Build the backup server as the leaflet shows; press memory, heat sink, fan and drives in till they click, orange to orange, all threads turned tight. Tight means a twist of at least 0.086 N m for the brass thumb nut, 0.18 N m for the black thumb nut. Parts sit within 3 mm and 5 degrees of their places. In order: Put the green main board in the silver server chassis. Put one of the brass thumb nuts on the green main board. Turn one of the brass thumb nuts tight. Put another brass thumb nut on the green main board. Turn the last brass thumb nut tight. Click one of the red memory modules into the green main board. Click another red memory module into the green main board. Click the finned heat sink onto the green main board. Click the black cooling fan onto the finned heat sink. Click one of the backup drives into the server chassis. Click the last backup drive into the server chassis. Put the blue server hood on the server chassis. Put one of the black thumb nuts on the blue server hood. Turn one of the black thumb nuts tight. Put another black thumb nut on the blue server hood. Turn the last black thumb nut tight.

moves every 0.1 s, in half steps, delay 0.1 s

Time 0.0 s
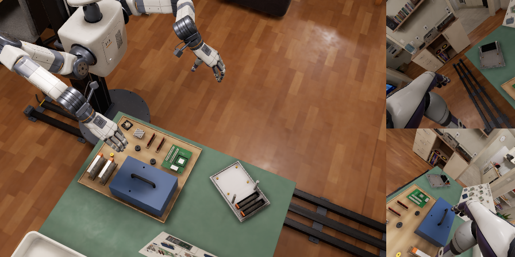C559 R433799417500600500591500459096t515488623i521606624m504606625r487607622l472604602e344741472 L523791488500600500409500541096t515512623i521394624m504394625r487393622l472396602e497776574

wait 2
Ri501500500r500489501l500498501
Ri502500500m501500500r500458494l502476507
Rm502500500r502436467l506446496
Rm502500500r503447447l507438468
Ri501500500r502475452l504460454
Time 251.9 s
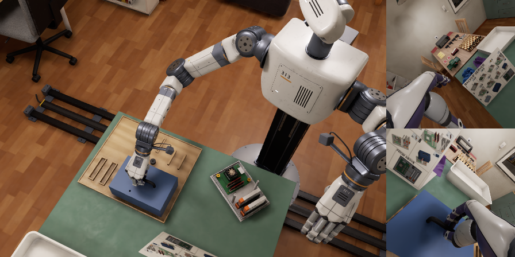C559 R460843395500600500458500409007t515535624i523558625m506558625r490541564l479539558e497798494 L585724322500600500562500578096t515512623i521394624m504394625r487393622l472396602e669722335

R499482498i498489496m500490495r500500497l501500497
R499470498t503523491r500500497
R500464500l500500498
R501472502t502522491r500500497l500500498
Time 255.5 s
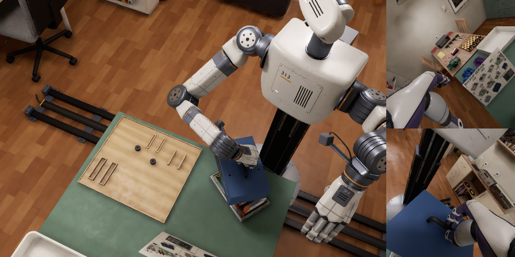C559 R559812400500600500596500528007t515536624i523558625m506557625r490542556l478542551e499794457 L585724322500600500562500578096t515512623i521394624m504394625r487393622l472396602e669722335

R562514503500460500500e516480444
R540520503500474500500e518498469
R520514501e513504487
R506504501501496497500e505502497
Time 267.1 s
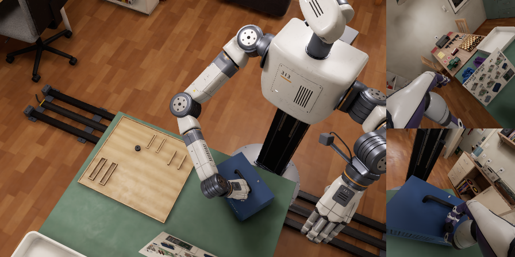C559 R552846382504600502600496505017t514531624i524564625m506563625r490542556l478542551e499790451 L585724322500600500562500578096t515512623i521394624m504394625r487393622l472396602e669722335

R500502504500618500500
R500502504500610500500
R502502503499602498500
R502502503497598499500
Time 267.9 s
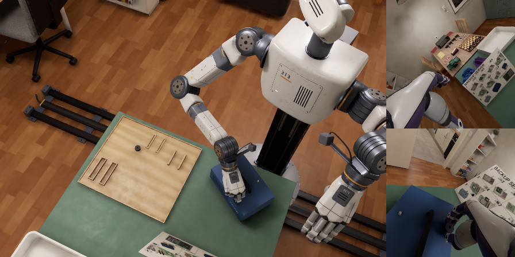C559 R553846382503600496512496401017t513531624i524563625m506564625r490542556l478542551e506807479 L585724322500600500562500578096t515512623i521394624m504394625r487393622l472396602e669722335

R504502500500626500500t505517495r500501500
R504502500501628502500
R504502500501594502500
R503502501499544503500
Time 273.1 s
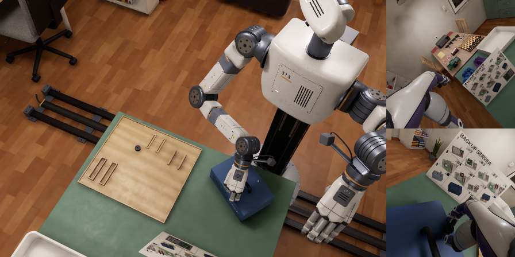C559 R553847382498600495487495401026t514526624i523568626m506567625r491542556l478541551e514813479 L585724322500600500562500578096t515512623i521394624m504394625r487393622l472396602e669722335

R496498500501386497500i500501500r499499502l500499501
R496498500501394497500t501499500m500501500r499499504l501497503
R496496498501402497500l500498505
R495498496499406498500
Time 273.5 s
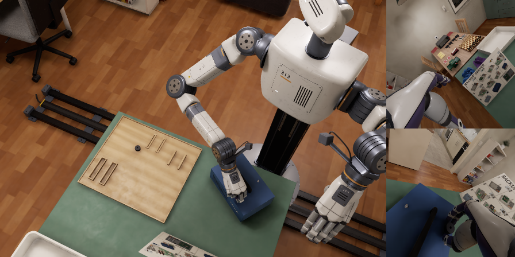C559 R553846383501600496552496415028t514526624i523569626m506568625r490541559l479539553e498798475 L585724322500600500562500578096t515512623i521394624m504394625r487393622l472396602e669722335

R495498496501406497500r500500502l500500503e483458440
R498498497501400497500r500500502
R500498496501394497500l501500502
R501498494501386497500m501501500r500500502
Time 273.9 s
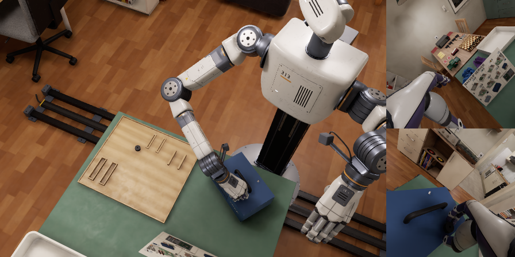C559 R552846382504600498597496476028t515525624i523569626m506568625r490541562l478539557e494788459 L585724322500600500562500578096t515512623i521394624m504394625r487393622l472396602e669722335

R504500495502380499500r500500502l501500502
R505500497502376499500r500500502
R503498498501376502500r500500502l500500502e564468385
R501496497501410502500
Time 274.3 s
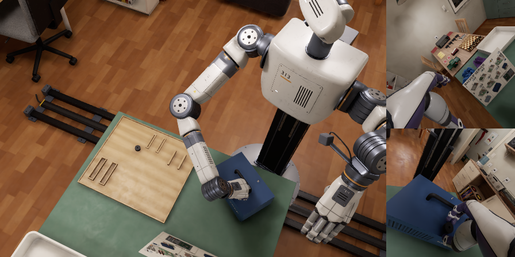C559 R553846381505600502587495549029t515525624i523569626m507569625r490541564l479539558e502785442 L585724322500600500562500578096t515512623i521394624m504394625r487393622l472396602e669722335

R501496497503456501500
R500500500503488501500r500499501
hold
hold
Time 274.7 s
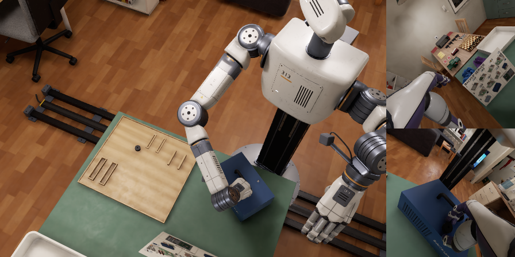C559 R553846381504600504569494573029t515525624i523569626m507569625r490540566l479539560e509782431 L585724322500600500562500578096t515512623i521394624m504394625r487393622l472396602e669722335

R499500503t500504500i500493499m500495500
R499500503
Rt500504500m500495500
R498502501500508500500t500504500i501500500m500495500
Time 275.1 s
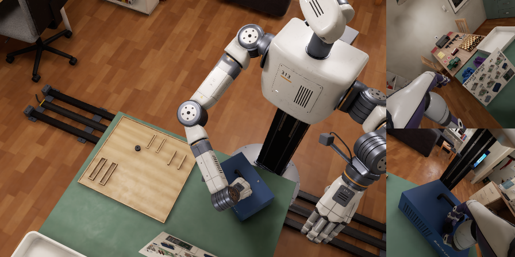C559 R553846382504600504569495572021t515528624i524564625m507565625r490540566l479539560e508782432 L585724322500600500562500578096t515512623i521394624m504394625r487393622l472396602e669722335

R498502501498550501500t500499500i500501500m500495500
R498502504498594501500t501503499i500498499m499498499e446522582
R496502505500620500500t501510497i499495498m499496497r500500498l500501498
R496500505499624498500t502517495i499492498m499493496r500500497l501500497
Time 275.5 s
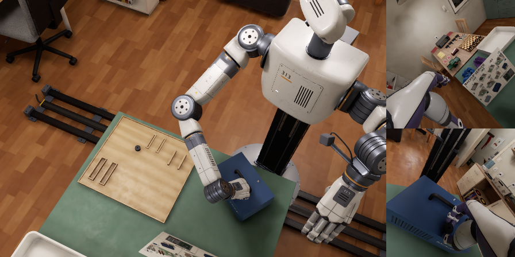C559 R553846382504600501596496526019t515529624i524563625m506564625r490540566l479539559e500786445 L585724322500600500562500578096t515512623i521394624m504394625r487393622l472396602e669722335

R497500502499618498500m500491496e455516610
R499498503499612498500r500500497l501501497
R501498502499604498500t502512496i499493498m500490496r500500497l501501497e489528593
R501500502497598499500e520558590
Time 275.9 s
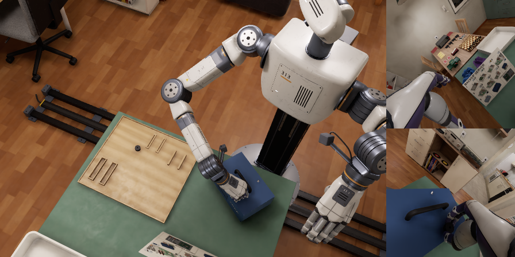C559 R553846382504600498586496450017t515531623i524562625m507565625r490540562l479540555e493790466 L585724322500600500562500578096t515512623i521394624m504394625r487393622l472396602e669722335

R499500503497598499500t502513496r500500497l500500498e539570579
R499498503498600501500l500500498
R501498502500606500500
R501500502500612500500r500501498l500501498
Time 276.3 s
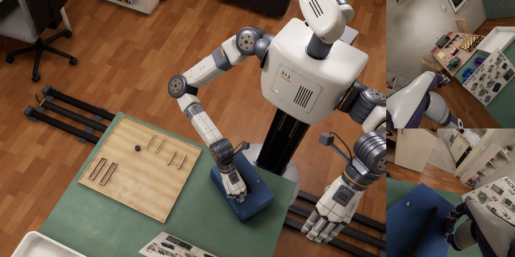C559 R553846382502600496533495406017t515532623i524563625m507565625r490540559l479540553e503804479 L585724322500600500562500578096t515512623i521394624m504394625r487393622l472396602e669722335

R501500502498618501500
R501498502499626503500
R501498502499628503500r500501499l500501499e648570464
R501498502499596503500e602538458
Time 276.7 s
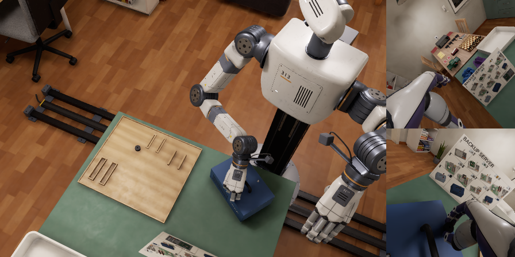C559 R553846382498600495451495413017t516532623i524563625m507565625r490541557l479541552e529820478 L585724322500600500562500578096t515512623i521394624m504394625r487393622l472396602e669722335

R501498502499548503500t500512497
R499498503501514502500t500506499i499496499m499495499
Rt501500500i500501500m500501500r500499500l500499500
R499498503501470502500t500498500i500503500m500502500
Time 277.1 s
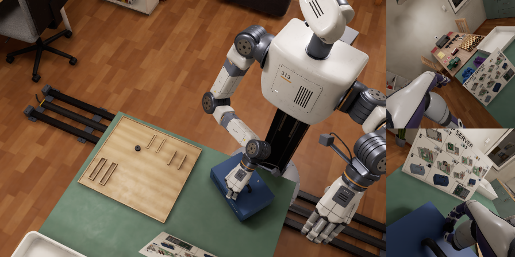C559 R553846382497600496434495425019t516531624i524564625m507565626r490541557l478542551e535822475 L585724322500600500562500578096t515512623i521394624m504394625r487393622l472396602e669722335

R498500501501422502500t500497500i500503500m500504500e407466534
R497500502500388500500
R495500503502376499500m500501500
R497498502501378497500
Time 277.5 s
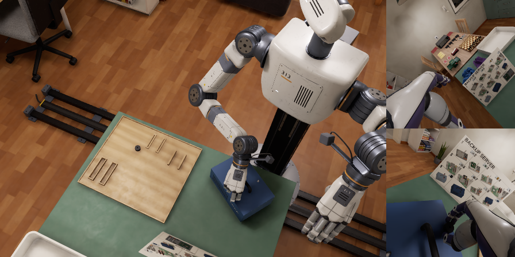C559 R553847383498600495484495401024t516528624i524567625m507569626r491541557l478541551e520816479 L585724322500600500562500578096t515512623i521394624m504394625r487393622l472396602e669722335

R496498500501386497500
R496498498499394498500
R496498498499400498500
R496496498501402497500
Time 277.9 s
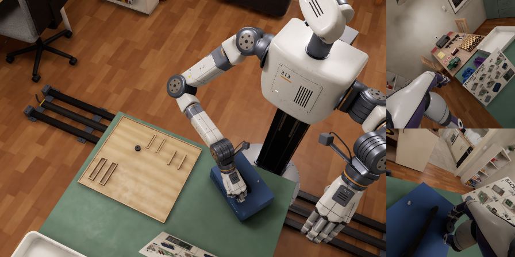C559 R553847383501600496559496419025t516528624i524567625m507569626r491541557l478541551e498799476 L585724322500600500562500578096t515512623i521394624m504394625r487393622l472396602e669722335

R495498496501400497500
R497498495501394497500
R501498494501388497500t499503500i499495500m500494499r500500509l501498508
R502498496502380499500i499500500m500499500
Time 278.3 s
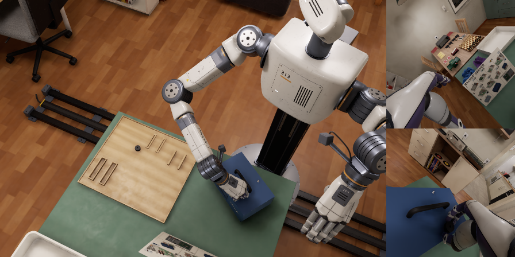C559 R552846382504600499599496488024t516528624i524567625m507568625r491540558l478540552e496788456 L585724322500600500562500578096t515512623i521394624m504394625r487393622l472396602e669722335

R502498496502394499500t499503500
R501496497502438499500t499500500
R500498500500498500500t499504499i500496499m499496499
R499500503500562500500t500511497i499492499m499493498r499500497l500501498
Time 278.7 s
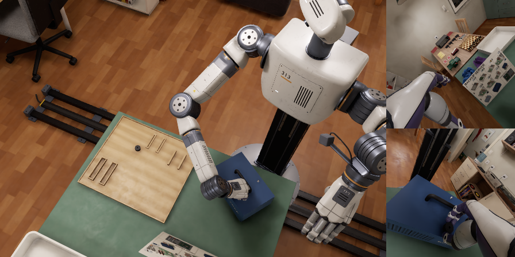C559 R552846382505600501595495532023t516529624i523566625m507567625r491541566l479539559e501786444 L585724321500600500562500578096t515512623i521394624m504394625r487393622l472396602e669722335

R499502506500604500500t501517495i499490498m499491497l501500497
R499500506500616500500e461514606
R500500504500614500500i499492498m500492497r500500497l501500498e475518602
R501500502497606499500l500500498
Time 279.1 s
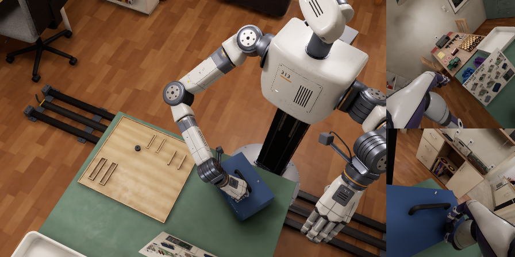C559 R552846382504600499591496458017t514532624i524563625m506565625r490540562l479539556e494790464 L585724322500600500562500578096t515512623i521394624m504394625r487393622l472396602e669722335

R501500502497598499500m500491497r500500497l500500498
R502500503498596501500r500501497l500500498e526548562
R502500503500598500500
R503500501498602501500t503514496r500501497l500501498
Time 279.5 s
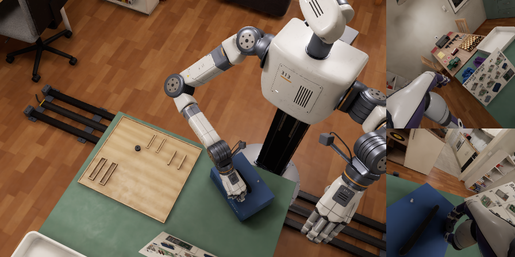C559 R553846383502600496544496410017t514532624i524563625m506565625r490541559l479539554e499799477 L585724322500600500562500578096t515512623i521394624m504394625r487393622l472396602e669723335

R503500501498610501500
R503500501498620501500
R502500499498626501500t503514495i499491497r500501499l500501499
R502500499499622503500
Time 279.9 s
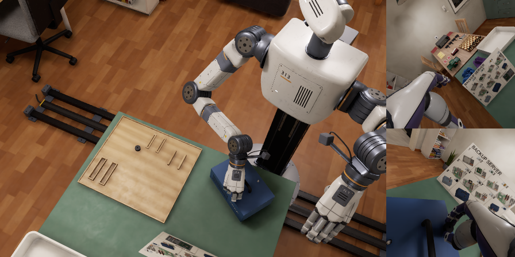C559 R553846382499600495466495406017t515532624i524563625m506565625r490542557l478540552e521817479 L585724322500600500562500578096t515512623i521394624m504394625r487393622l472396602e669722335

R500500500501584502500e596536464
R501500502501536502500t502512496i499494498m500494497r500501499l500501499
R499500503501508502500t501505499i499498499m500498499l501500500
R499498503501498502500t500499500i500501500m500501500r500499500l500499500
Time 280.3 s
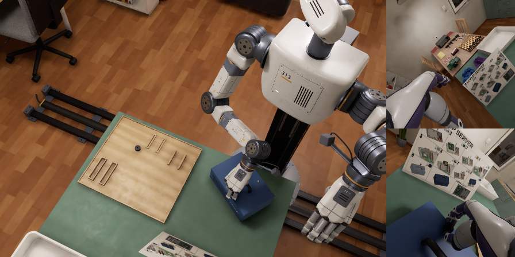C559 R553846382497600496434495425018t516531624i524564625m506565625r490543556l478541551e533822475 L585724321500600500562500578096t515512623i521394624m504394625r487393622l472396602e669722335

R498500501501458502500t500497500i500503500m500503500r500499501l500499501
R498500501500410500500t500496500i500503500m500504500e395458537
R497500502500380500500
R495498503500374500500m500501500
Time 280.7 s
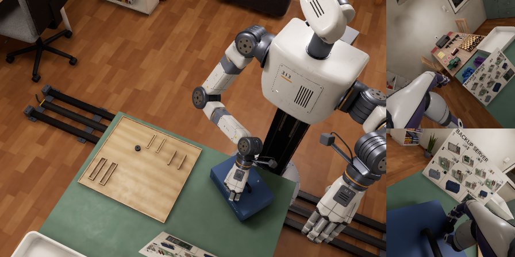C559 R553847382498600495479495402025t516528624i524567625m506569625r490542557l478540552e517814479 L585724322500600500562500578096t515512623i521394624m504394625r487393622l472396602e669722335

R496498500501380497500t499498500i500501500r500499502l501499502
R497498499501390497500r500499504l501499504
R496496498500396496500l501499503
R495496496500400496500
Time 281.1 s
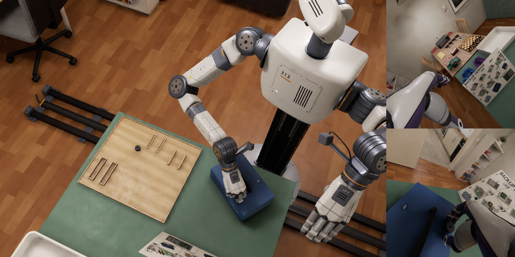C559 R553847383501600496548496413027t515526624i524568625m506569625r490541560l478539555e500801477 L585724322500600500562500578096t515512623i521394624m504394625r487393622l472396602e669722335

R495496496499402498500r500500502l500500502
R498498497499400498500r500500502l500500503
R500498496501394497500i499501500
R501498494501386497500t500499500r500500502
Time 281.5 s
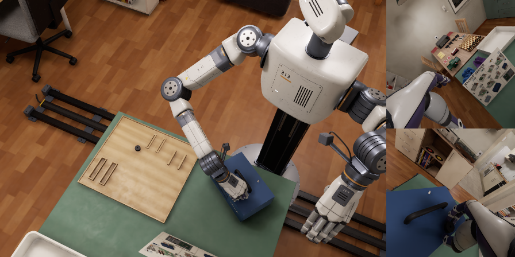C559 R552847382504600498596496474028t515526624i524568625m506569625r490541563l478539558e494788460 L585724322500600500562500578096t515512623i521394624m504394625r487393622l472396602e669722335

R501498494502380499500r500500502l500500501
R502496496502406499500
R501496497502452499500r500500502l501500501
hold
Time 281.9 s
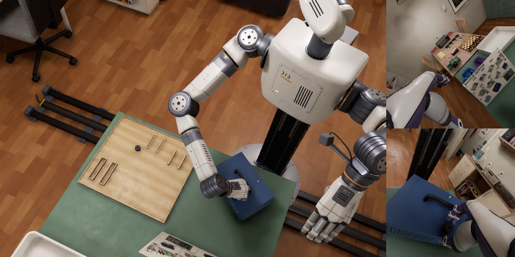C559 R553846382505600502593495535029t515525624i523569625m506569625r490541565l478539559e501785443 L585724321500600500562500578096t515512623i521394624m504394625r487393622l472396602e669722335

hold
hold
R502500499t500503500i500496500m500495500
R503500498
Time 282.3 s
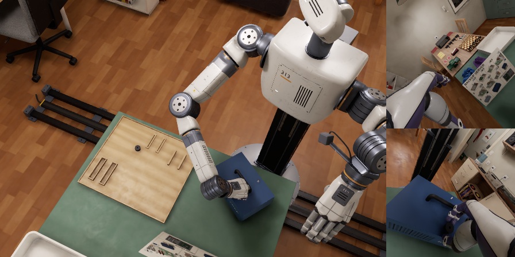C559 R552846382505600502593495536028t515525624i523568625m506568625r490541566l479539559e501785443 L585724322500600500562500578096t515512623i521394624m504394625r487393622l472396602e669722335

Ri500496500m500495500
R500500500500508500500t500503501i500495500m500495500
R499500503500550500500m500495500
R498502504498594501500t500503500i500498500m500499500
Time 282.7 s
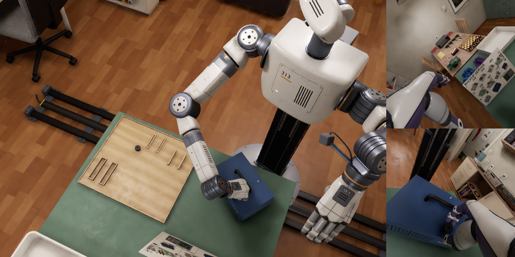C559 R553846382505600501597495523020t515528625i524563626m506563626r490541566l479539559e500786446 L585724322500600500562500578096t515512623i521394624m504394625r487393622l472396602e669722335

R498502504498616501500t501505498i500498499m500498498
R499502506499616498500t502512496i499496498m499494497r500500497l500500498
R500500504499608498500t503516495i499492497m499490496
R502500503499598498500l501500497e499528577
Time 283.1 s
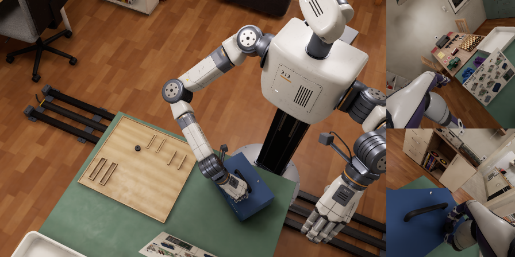C559 R553846382504600498584496447018t514530624i524563625m506563625r490541564l479539558e493790466 L585724322500600500562500578096t515512623i521394624m504394625r487393622l472396602e669722335

R502500503497594499500r500500497l501500497
R503500505498596501500
R504500502500600500500t504515496r500500497l500500498
R504500502500608500500t504514496m500490496r499500497l500500498
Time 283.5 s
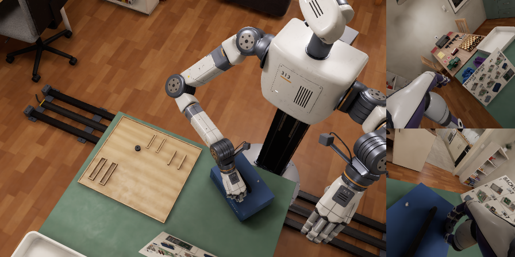C559 R553846382501600496533496406018t514530624i524563625m506563625r491540561l479539555e500801477 L585724322500600500562500578096t515512623i521394624m504394625r487393622l472396602e669722335

R504500502498618501500
R506500501498624501500i498492498r500501497l500501498
R504498500498626501500
R506498501498596501500
